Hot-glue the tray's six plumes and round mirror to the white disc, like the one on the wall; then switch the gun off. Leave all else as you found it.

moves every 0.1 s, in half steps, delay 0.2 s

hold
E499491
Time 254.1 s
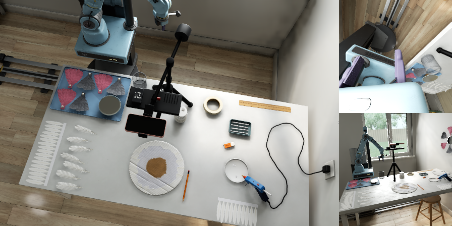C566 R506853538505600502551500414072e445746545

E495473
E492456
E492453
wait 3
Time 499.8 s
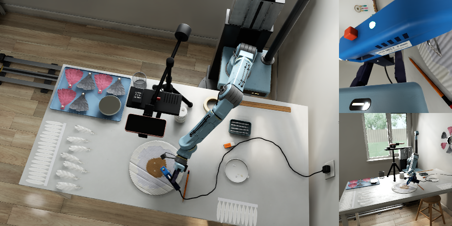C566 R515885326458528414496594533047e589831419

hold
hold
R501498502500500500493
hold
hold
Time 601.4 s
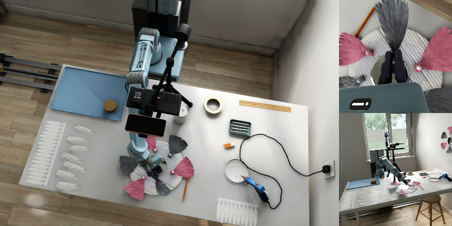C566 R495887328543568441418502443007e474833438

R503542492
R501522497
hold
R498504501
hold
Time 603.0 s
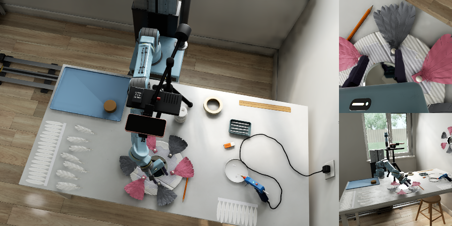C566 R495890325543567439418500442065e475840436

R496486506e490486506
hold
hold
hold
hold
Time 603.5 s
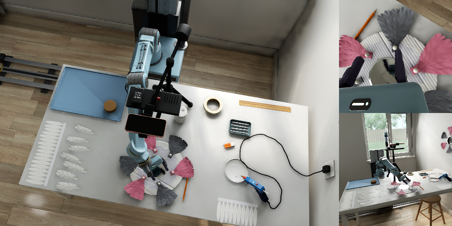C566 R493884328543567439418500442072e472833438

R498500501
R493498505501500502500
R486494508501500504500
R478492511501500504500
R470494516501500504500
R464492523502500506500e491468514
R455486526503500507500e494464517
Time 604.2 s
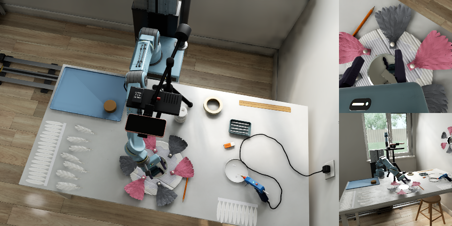C566 R490883330541569440418499442072e471830439

R446484532503500507500e489460521
R434482539503502507500e485452527
R428480546504504509500e485448532
R420478553506504509500e484446536
R410476561505506507500e484444541
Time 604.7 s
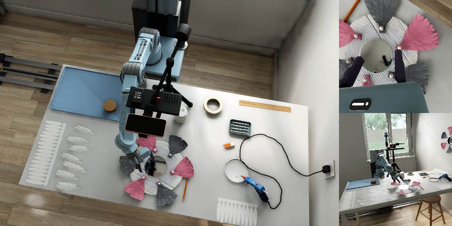C566 R475879339536573441418495443072e468820445

R404470568503508507500e484440547
R401468577503510507500e487440550
R396466586504512505500e489440554
R395464595501516504500e489438560
R395462604501518504500e491438566
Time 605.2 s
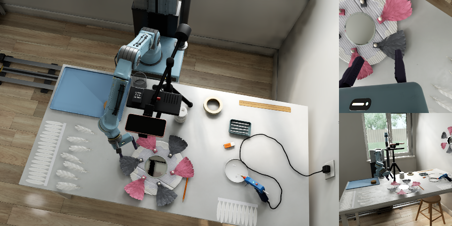C566 R450871357526577441414491449072e463804457

R398458613501518502500e495442569
R400458623498520501500e499442574
R409458628496522500500e502446577
R414460632493524498500e505448578
R423462638491524499500e508452581
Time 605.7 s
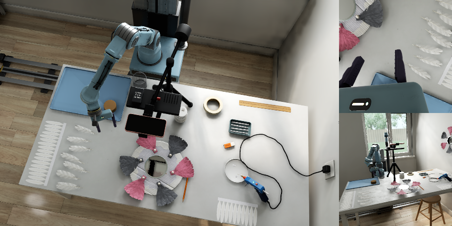C566 R422860388514576437407489465072e461787475

R436464637490526497500e512456581
R447466634490526495500e514462580
R456470633488526496500e518466579
R466476632486526497500e520470578
R476480625486526497500e521474576
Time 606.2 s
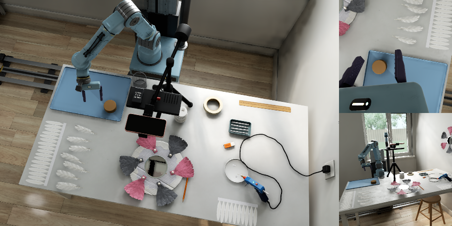C566 R404850426500570428401489489072e464775497

R485484615486524497500e523478570
R492486606486524497500e524484566
R498490598486522497500
R501494585486520497500
R504496576486518497500
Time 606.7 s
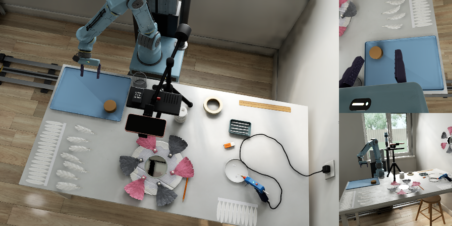C566 R400845458484559421401492514072e470768517

R507498568488516498500
R509498557488516498500
R509500546491514499500
R508500538493510498500
R507500528495508498500
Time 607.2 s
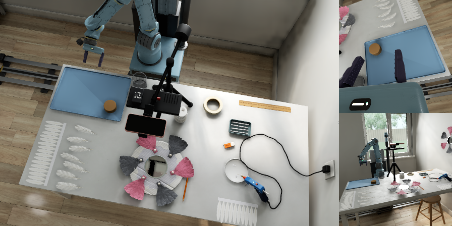C566 R401844477472549418405497530072e476766531

R505502517496504500500
R503500507498502501500
hold
R500500500
hold
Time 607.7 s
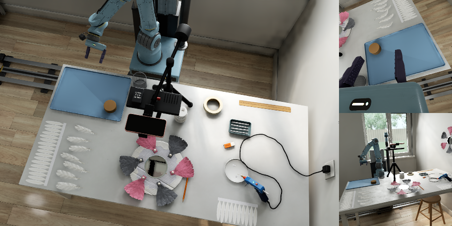C566 R403845482468546417406498535072e478766535

hold
hold
B500505500
B500512500
B499520500
B499528500
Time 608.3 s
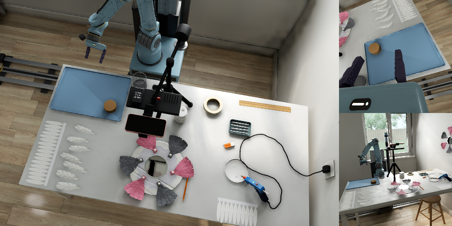C566 R403845482468546417406499535072e479766535

B500535500
B500541500
B500546501
B499552501
B499556500
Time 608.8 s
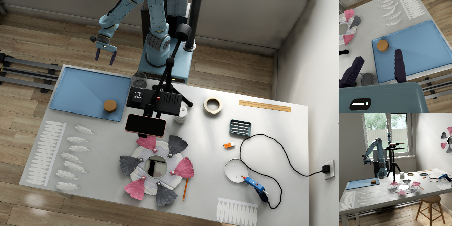C566 R419845479468546417406498535072e494766532

B500560500
B500563500
B499566501
B499568501
B500570500
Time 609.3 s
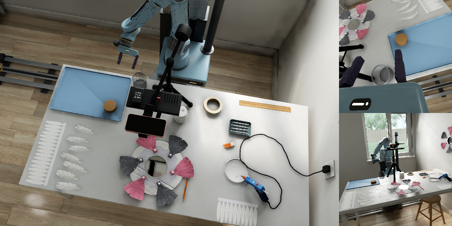C566 R450845473468546417406498535072e525766526

B500570500
B499570500
B499567501
B500565501
B500562500
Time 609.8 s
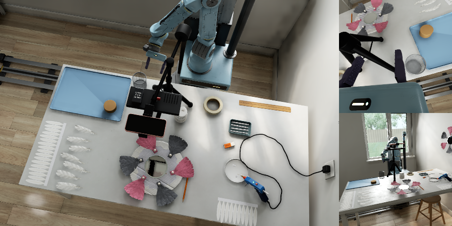C566 R487845466468546417406498535072e562766519

B499558500
B499556500
B500550500
B500545500
B500538501
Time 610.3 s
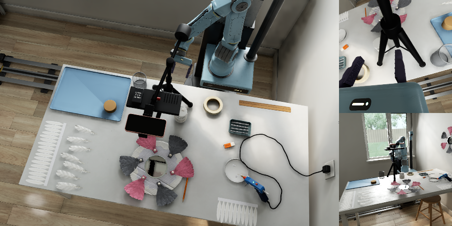C566 R520845460468546417406498535072e595766513

B500532501
B500526500
B500519500
B500511500
hold
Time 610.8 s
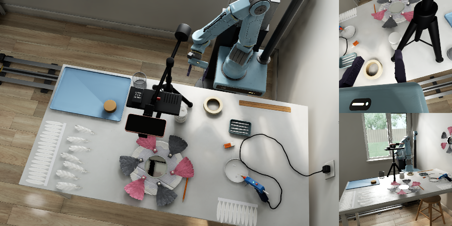C566 R540845456469546417406498535072e615766509

hold
hold
hold
hold
hold
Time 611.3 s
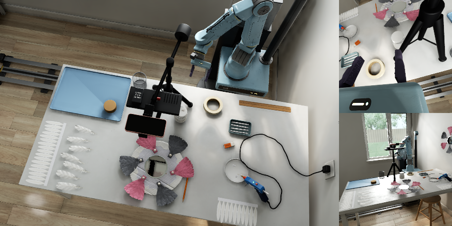C566 R542845455469546417406498535072e617766508

R498502494501500497500
R496506489502502495500
R493510481504502494500
R490512474507504491500
R488516464508506488500
R487518456510506488500
R486522447511508485500
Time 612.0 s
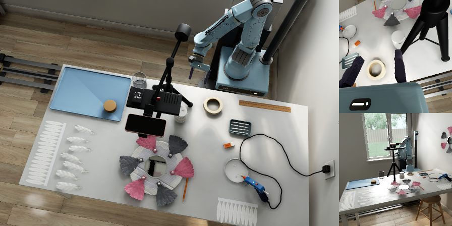C566 R541847451470551419407502536072e615766505

R487524439511510485500
R490526429511512485500e485508439
R492526419514514486500e489512432
R499528408514514486500e493514427
R504530404511516489500e499518425
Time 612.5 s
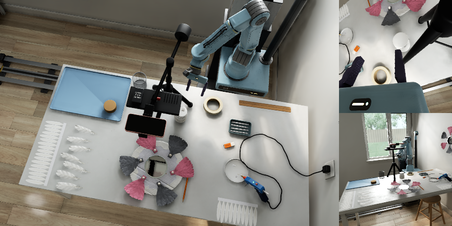C566 R537853436471563428411511545072e610767492

R511530395510518492500e506522421
R520530385509520495500
R532530378507520495500
R544530376504520499500
R557530371498520501500
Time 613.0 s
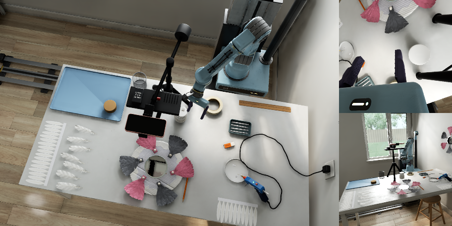C566 R539861408467573440421514560072e611773471

R571530368494520502500
R585530371491518504500
R600528371486516503500e568550427
R611528378482516503500
R624526383477514502500
